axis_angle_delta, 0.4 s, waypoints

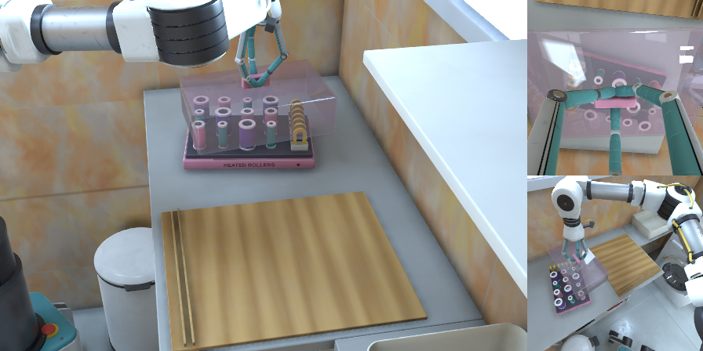R 536 -350 1049, 4 8 -100, -51 86 5, 9, tips 0 -5 199, 5 2 199, -19 11 200. Base. Camera -328 -1226 1678, 58 57 -58, 71 -71 0

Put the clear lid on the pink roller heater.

position: 5.0 7.8 1.2; rotation: -0.27 0.20 -0.94 14.6; gripper: 0.0; thumb: 0.0 0.9 -0.3; index: -1.1 -0.6 -0.5; middle: 1.3 -0.8 -0.5
base: 0.0 0.0 0.0
